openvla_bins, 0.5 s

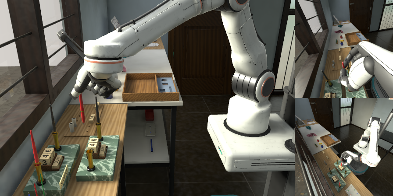R -216 -15 851, -61 57 55, 38 -40 83, 0, tips 24 53 154, 27 77 157, 9 64 89, -14 60 79, -31 60 72. Base. Camera 592, -1 -92 -39

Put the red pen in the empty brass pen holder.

146 175 106 126 110 120 0 128 128 128 128 128 128 128 128 128 128 128 128 128 128 128 128 128 128
